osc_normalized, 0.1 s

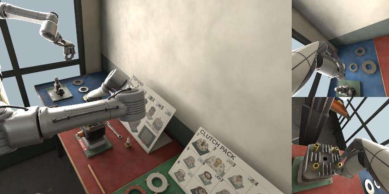R 490 45 1041, 0 0 -100, -84 54 0, 4, tips 16 36 134, 18 65 135, 7 49 67, -11 47 60. L 504 439 1169, 0 0 -100, -87 -50 0, 0, tips 19 -44 122, 20 -57 124, 7 -47 74, -11 -45 65. Base. Camera 155 -748 1757, 53 62 -58, 80 -59 11

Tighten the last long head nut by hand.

[-0.002, 0.003, -0.003, -0.002, 0.002, 0.313, 0.85, 0.000, -0.007, 0.000, 0.001, 0.007, 0.000, 0.000, 0.000, 0.000, 0.000, 0.000, 0.000, 0.000, 0.000, 0.000, 0.000, 0.000, 0.000, 1.00, 0.000, 0.000, 0.000, 0.000, 0.000, 0.000, 0.000, 0.000, 0.000, 0.000, 0.000, 0.000, 0.000, 0.000, 0.000]
